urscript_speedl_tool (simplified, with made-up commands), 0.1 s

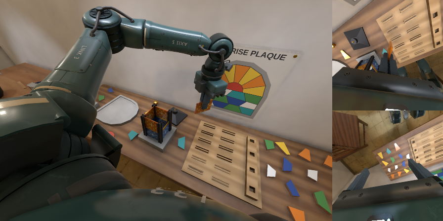R 452 128 -8, 0 100 0, -78 0 63, 110. L 145 316 376, 0 100 0, 38 0 -93, 3. Base. Head 39 42. Camera 521, 0 67 74, 100 0 0

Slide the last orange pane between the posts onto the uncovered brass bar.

right: speedl(in_tool([0.000, 0.000, 0.000, 0.00, 0.00, 0.00]), a=5)
right: rq_move(0)
left: speedl(in_tool([-0.158, -0.061, -0.069, 0.05, -0.02, -0.65]), a=5)
left: rq_move(255)
set_base([0.000, 0.000, 0.00])
set_head([0.00, 0.00])
